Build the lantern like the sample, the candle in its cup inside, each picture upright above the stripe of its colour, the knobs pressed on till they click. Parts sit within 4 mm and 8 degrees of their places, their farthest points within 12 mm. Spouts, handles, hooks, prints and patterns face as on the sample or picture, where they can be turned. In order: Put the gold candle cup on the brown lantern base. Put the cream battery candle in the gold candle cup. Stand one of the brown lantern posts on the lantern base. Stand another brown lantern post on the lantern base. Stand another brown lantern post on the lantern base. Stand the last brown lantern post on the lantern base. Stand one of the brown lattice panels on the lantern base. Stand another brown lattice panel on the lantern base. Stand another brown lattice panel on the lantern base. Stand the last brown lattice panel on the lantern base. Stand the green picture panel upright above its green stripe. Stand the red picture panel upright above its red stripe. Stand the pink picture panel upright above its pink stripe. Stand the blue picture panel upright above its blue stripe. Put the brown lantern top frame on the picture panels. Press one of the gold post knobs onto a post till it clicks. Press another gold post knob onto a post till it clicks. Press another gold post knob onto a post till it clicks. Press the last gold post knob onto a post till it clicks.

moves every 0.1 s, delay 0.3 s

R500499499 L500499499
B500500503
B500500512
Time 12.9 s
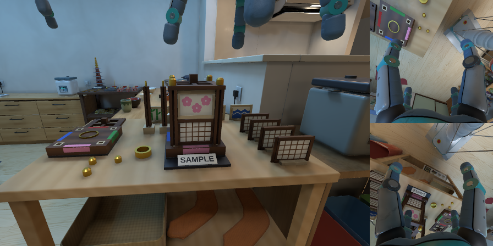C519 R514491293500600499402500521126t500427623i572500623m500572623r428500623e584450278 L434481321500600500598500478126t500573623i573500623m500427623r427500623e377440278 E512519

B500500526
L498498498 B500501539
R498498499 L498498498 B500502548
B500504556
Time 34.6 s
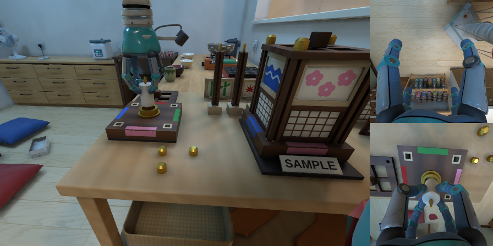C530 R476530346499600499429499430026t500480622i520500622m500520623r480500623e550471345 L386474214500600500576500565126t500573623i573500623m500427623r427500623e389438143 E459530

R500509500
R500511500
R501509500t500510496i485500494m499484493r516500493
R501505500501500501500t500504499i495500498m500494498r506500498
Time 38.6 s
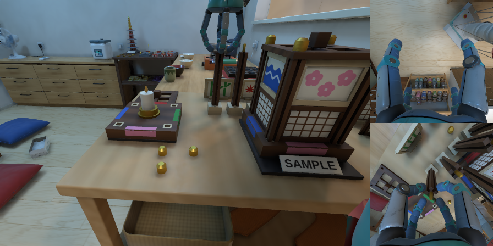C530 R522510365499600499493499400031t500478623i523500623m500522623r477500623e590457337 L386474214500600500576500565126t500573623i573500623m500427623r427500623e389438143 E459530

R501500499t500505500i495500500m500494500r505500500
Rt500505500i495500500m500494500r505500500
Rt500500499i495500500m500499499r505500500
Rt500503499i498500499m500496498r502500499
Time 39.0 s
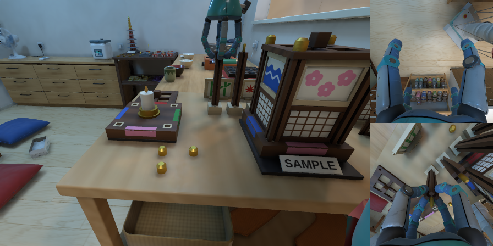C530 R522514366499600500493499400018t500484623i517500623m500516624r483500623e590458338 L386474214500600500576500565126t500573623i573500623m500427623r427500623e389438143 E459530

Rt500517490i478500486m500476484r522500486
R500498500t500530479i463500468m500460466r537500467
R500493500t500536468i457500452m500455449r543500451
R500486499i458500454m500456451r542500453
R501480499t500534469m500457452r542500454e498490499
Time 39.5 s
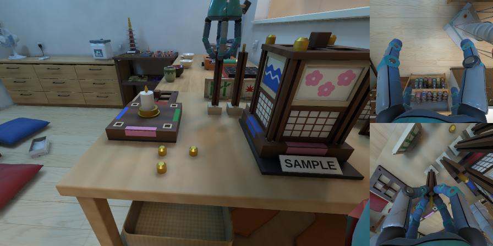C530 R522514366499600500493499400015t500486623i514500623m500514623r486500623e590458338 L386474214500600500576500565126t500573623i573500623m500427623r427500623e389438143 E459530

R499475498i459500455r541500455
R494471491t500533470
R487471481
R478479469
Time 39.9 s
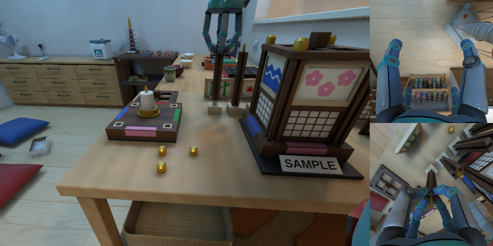C530 R522509366499600500493499400011t500488622i512500622m500512622r488500622e590456337 L386474214500600500576500565126t500573623i573500623m500427623r427500623e389438143 E459530

R471489460
R468497458
R465501459
R460502464e461500510
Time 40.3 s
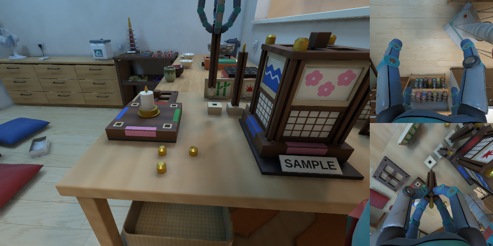C530 R516498358499600500493500400011t500488622i512500622m500512622r488500622e587453338 L386474214500600500576500565126t500573623i573500623m500427623r427500623e389438143 E459530

R456503470
R452503478500500500500
R449503485
R448503492
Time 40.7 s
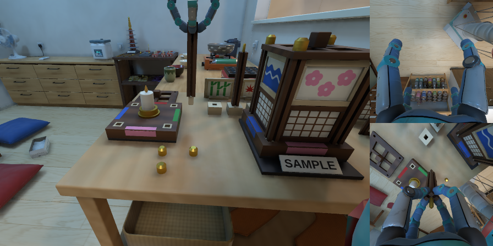C530 R501498340500600500493500400011t500488622i512500622m500512622r488500622e574454342 L386474214500600500576500565126t500573623i573500623m500427623r427500623e389438143 E459530

R448504496
R453504498
R460505499
R474507499
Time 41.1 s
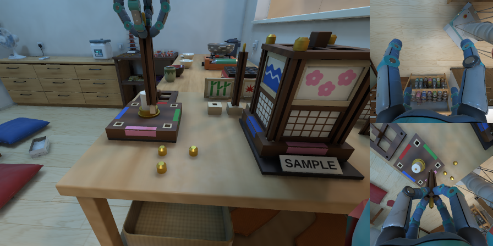C530 R479500333500600500493500400011t500488622i512500622m500512622r488500622e551456344 L386474214500600500576500565126t500573623i573500623m500427623r427500623e389438143 E459530

R488507499
R497504500
hold
hold
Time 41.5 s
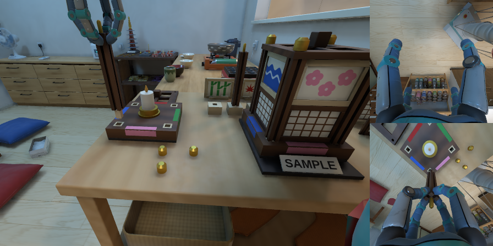C530 R462503332500600499493499400011t500488622i512500622m500512622r488500622e534458341 L386474214500600500576500565126t500573623i573500623m500427623r427500623e389438143 E459530

hold
hold
hold
R501498499
hold
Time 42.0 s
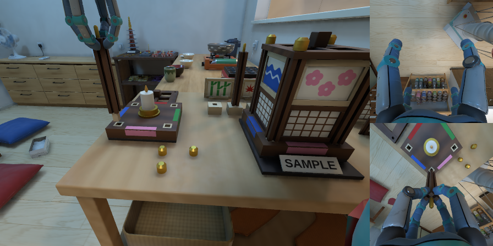C530 R461505332500600500493500400011t500488622i512500622m500512622r488500622e533459341 L386474214500600500576500565126t500573623i573500623m500427623r427500623e389438143 E459530

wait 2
R501499499
R501501499500500499500
R501503500
R501503500
R501503499
R501504499
R500504499
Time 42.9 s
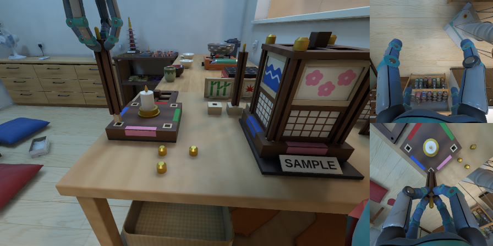C530 R461505332501600499493500400011t500488622i512500622m500512622r488500622e533460341 L386474214500600500576500565126t500573623i573500623m500427623r427500623e389438143 E459530

R500504499
R501505500e500500500
R501506500
R501506500
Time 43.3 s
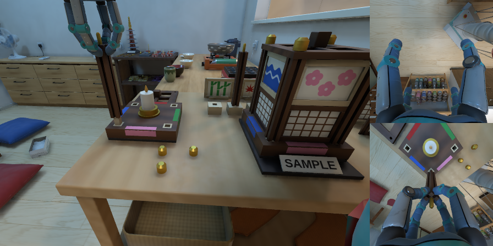C530 R461507332501600500493500400011t500488622i512500622m500512622r488500622e533461341 L386474214500600500576500565126t500573623i573500623m500427623r427500623e389438143 E459530

R501508499
R501509499
R501510500
R501510500
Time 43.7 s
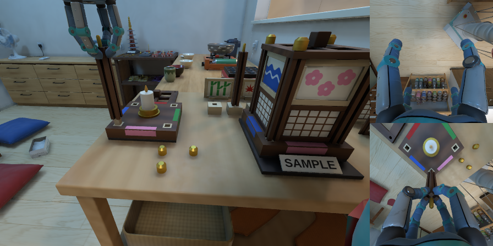C530 R461509332500600500493500400011t500488622i512500622m500512622r488500622e533460341 L386474214500600500576500565126t500573623i573500623m500427623r427500623e389438144 E459530

R502510500
R502510500
R501510500
R501510500
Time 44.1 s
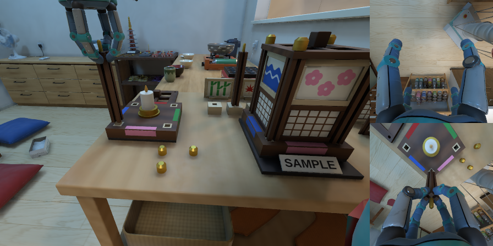C530 R461511332500600500493500400011t500488622i512500621m500512622r488500622e533462341 L386474214500600500576500565126t500573623i573500623m500427623r427500623e389438144 E459530

R501510500
Rm500457453
R502507500
R502504500
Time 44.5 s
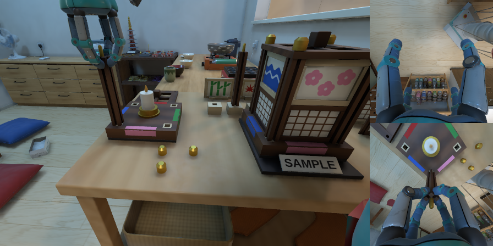C530 R461513332500600500493500400011t500488622i512500621m500512622r488500621e533463341 L386474214500600500576500565126t500573623i573500623m500427623r427500623e389438144 E459530

R501502500
R501499500
hold
R501499500
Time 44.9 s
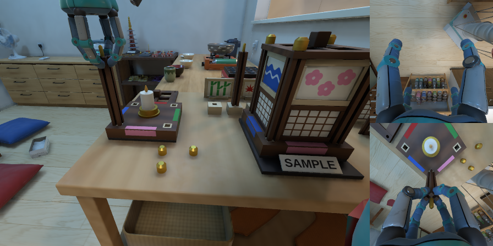C530 R461512332500600500493500400011t500488622i512500621m500512622r488500621e533463341 L386474214500600500576500565126t500573623i573500623m500427623r427500623e389438144 E459530

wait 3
Rt500532472i460500458m500458455r541500458
Rt500518489i476500484m500474483r525500484
Rt500499500i499500500m500499500r501500500
Rt500499500i501500500m500501500r499500500
R501499500t500498500i502500500m500502500r498500500
R501494500t500497499i503500499m500503499r497500499
R501486499t500495500i505500500m500505500r495500500
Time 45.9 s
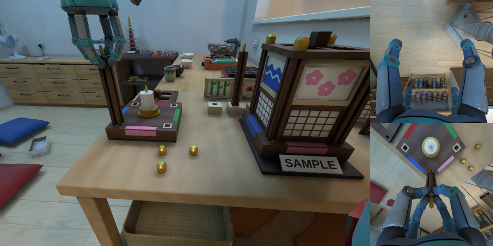C530 R461512332500600500493500400013t500487622i513500622m500513623r487500622e533462341 L386474214500600500576500565126t500573623i573500623m500427623r427500623e389438143 E459530

R500474499t500495500i506500500m500506499r494500500
R503464500i504500501m500505500r496500501
R515461506
R529465511t500498501i502500501m500502501r498500501e527481504
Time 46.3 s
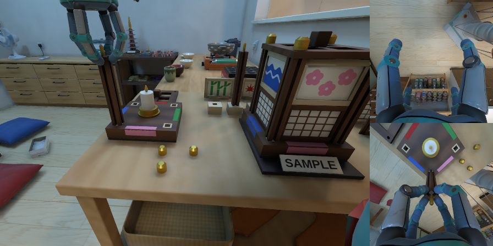C530 R461510332501600499493500400021t500483622i517500622m500517623r483500622e533461341 L386474214500600500576500565126t500573623i573500623m500427623r427500623e389438143 E459530

R540477516r498500500
R546488518
R549497519500500500500t500499500i501500500
R550500520
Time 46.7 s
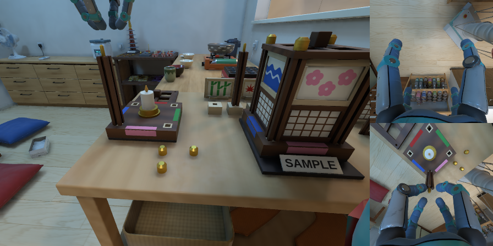C530 R467495335501600500493500400029t500479623i521500623m500522623r479500623e539454342 L386474214500600500576500565126t500573623i573500623m500427623r427500623e389438143 E459530

R549502519
R549502519
R549501519e546496491
R549501519
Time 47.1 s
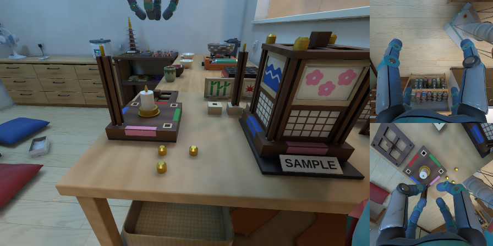C530 R488493344500600500493500400031t500478623i522500623m500522623r477500623e560453344 L386474214500600500576500565126t500573623i573500623m500427623r427500623e389438143 E459530

R549502519
R549503520
R548505520
R546509518
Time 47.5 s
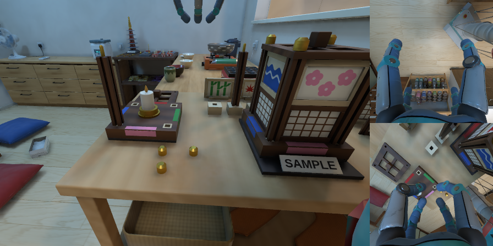C530 R509494353500600500493500400032t500477623i522500623m500522623r477500623e580452340 L386474214500600500576500565126t500573623i573500623m500427623r427500623e389438143 E459530

R538516514500500500500
R528521511
R515519506
R505514501500500500500
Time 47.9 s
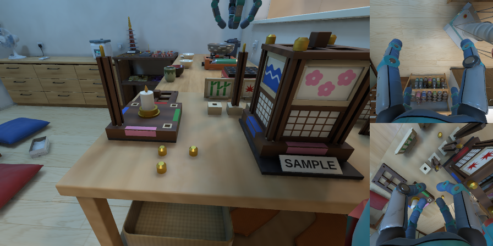C530 R530497362500600500493500400032t500477623i522500623m500522623r477500623e597451333 L386474214500600500576500565126t500573623i573500623m500427623r427500623e389438143 E459530

R500507499
hold
hold
hold
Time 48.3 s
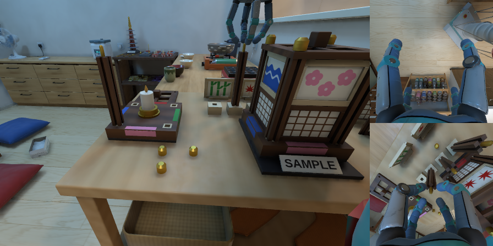C530 R537505365499600500493500400032t500477623i522500623m500522623r477500623e602452329 L386474214500600500576500565126t500573623i573500623m500427623r427500623e389438143 E459530

hold
hold
R500499500
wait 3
R500503499
R500508499
R500512500
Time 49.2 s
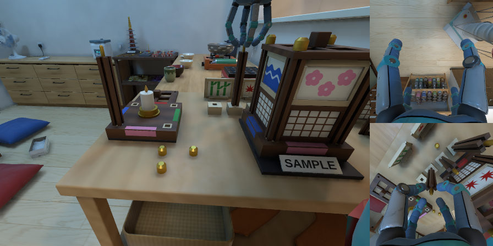C530 R537506365499600500493500400032t500477623i522500623m500522623r477500623e601452330 L386474214500600500576500565126t500573623i573500623m500427623r427500623e389438143 E459530

R500514500500500501500t500505500i496500500m500495500r504500500
R501512500i495500500m500494500
R501507500t500505500i495500500r505500500
R501502499t500505500i495500500m500494500r505500500
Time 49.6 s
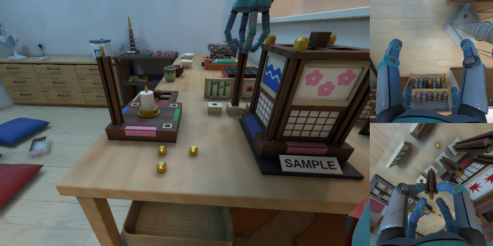C530 R537510365499600500493500400032t500477623i522500623m500522623r477500623e601453330 L386474214500600500576500565126t500573623i573500623m500427623r427500623e389438143 E459530

R500500499t500505500i495500500m500494500r505500500
Rt500505500i495500500m500494500r505500500
Rt500501500i494500500m500499499r505500500
Rt500502499i498500499m500496498r501500499
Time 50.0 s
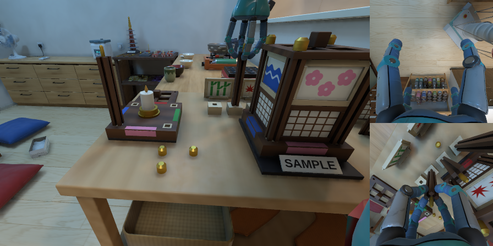C530 R537514365499600500493499400019t500484623i517500623m500516624r483500623e602454330 L386474214500600500576500565126t500573623i573500623m500427623r427500623e389438143 E459530

Rt500517490i478500486m500476485r521500487
R501498500t500529478i462500466m500460466r537500468
R501493500t500536468i456500450m500455449r543500452
R500487500t500534469i457500452m500456450r542500454
R500480499i458500453r541500455
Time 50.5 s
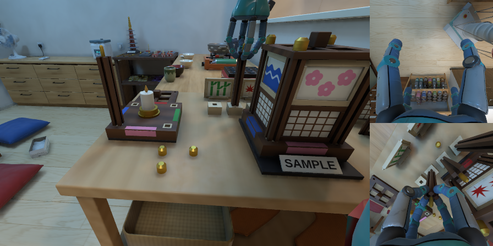C530 R537514365499600500493499400015t500486623i514500623m500514624r485500623e602454330 L386474214500600500576500565126t500573623i573500623m500427623r427500623e389438143 E459530

R498475499t500533470m500457451r541500456
R489472499
R477472499e480497512
R462479499
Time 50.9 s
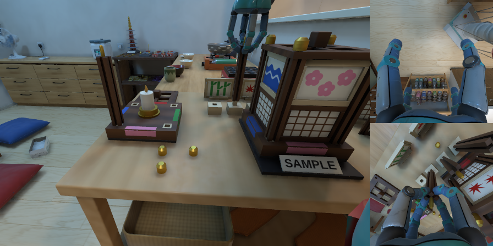C530 R537509365499600500493499400011t500488622i512500622m500512623r488500621e602453330 L386474214500600500576500565126t500573623i573500623m500427623r427500623e389438143 E459530

R451488498
R447497498
R447501498
R447503497
